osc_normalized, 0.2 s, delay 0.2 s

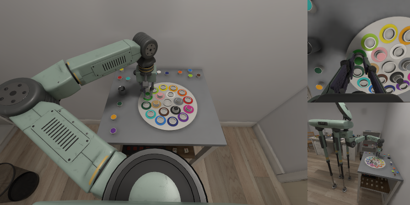R 652 40 849, 0 0 -100, -1 -100 0, 24. Base. Head 1 53. Camera 230 1 1325, 60 1 -80, 2 -100 0

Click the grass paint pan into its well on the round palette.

[0.000, -0.002, -0.094, 0.000, 0.000, 0.000, 1.00, 0.000, 0.000, 0.000, 0.000, 0.000]
